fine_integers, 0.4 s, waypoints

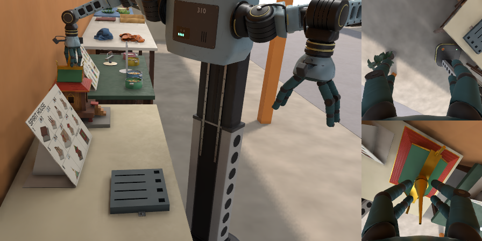R 143 -731 1047, 0 0 -100, -24 -97 0, 36, tips 19 -26 131, 19 26 131, -19 26 131, -19 -26 131. L 303 504 1216, 0 0 -100, 0 -100 0, 112, tips 19 66 131, 19 -66 131, -19 -66 131, -19 66 131. Base. Camera 1070 760 1500, -70 -58 -40, -66 75 6
14322,-73101,104716,-31170,3800,26,3585,1868,-2625,13130,1857,2580,13113,-1857,2636,13102,-1857,-2597,13115,30281,50428,121632,31406,-1,-27,11170,1856,6612,13103,1857,-6615,13100,-1857,-6615,13100,-1857,6615,13100,0,0,0

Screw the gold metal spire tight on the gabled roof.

14958,-74985,104724,-28235,-13600,37,3649,1865,-2643,13134,1857,2640,13133,-1857,2570,13107,-1857,-2568,13107,30294,50429,121640,31405,0,-17,11170,1856,6612,13103,1857,-6616,13100,-1857,-6616,13100,-1857,6616,13100,1,-1,-1
